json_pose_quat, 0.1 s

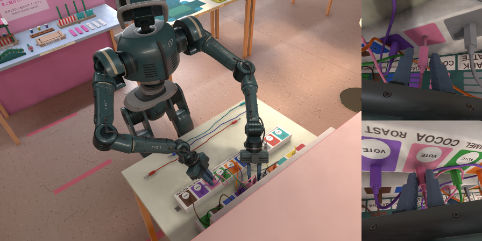R 547 -73 65, 54 31 -78, -50 87 0, 13. L 661 60 82, 48 -39 -79, 65 76 2, 26. Base. Camera 1120 -528 1119, -63 37 -68, 58 81 -9
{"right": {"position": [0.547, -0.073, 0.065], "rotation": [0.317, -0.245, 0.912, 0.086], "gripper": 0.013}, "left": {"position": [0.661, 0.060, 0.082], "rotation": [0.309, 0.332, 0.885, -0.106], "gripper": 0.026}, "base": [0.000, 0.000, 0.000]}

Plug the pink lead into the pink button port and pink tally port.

{"right": {"position": [0.547, -0.073, 0.067], "rotation": [0.319, -0.245, 0.911, 0.086], "gripper": 0.000}, "left": {"position": [0.662, 0.061, 0.083], "gripper": 0.000}}
